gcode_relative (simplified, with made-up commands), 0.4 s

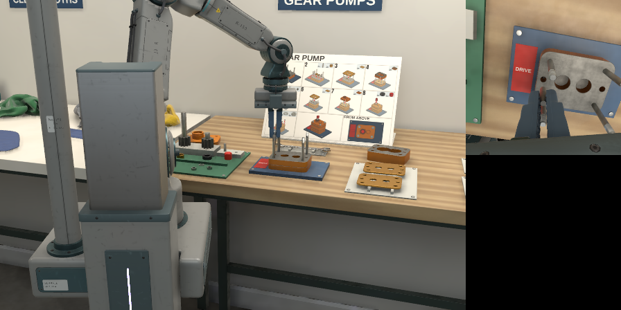R 346 -298 98, 0 0 -100, -4 -100 0, 6. Camera -1068 -212 492, 95 2 -31, 2 -100 -1

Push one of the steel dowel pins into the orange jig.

G91 G1 X-0.2 Y-0.5 Z-14.7 A0.0 B0.0 C0.0 S0.3
